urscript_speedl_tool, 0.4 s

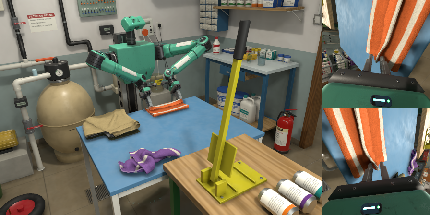R -112 717 1641, 33 71 -62, 33 -71 -63, 22. L 100 716 1747, 35 70 -63, -33 71 62, 22. Base. Camera 1586, -2 41 91, 100 5 0

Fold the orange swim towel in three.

speedl(in_tool([0.000, 0.011, -0.010, 0.01, 0.00, 0.00]), a=5) # right
rq_move(169) # right
speedl(in_tool([0.000, -0.013, -0.008, -0.01, 0.00, 0.00]), a=5) # left
rq_move(169) # left
set_base([0.000, 0.000, 0.000])
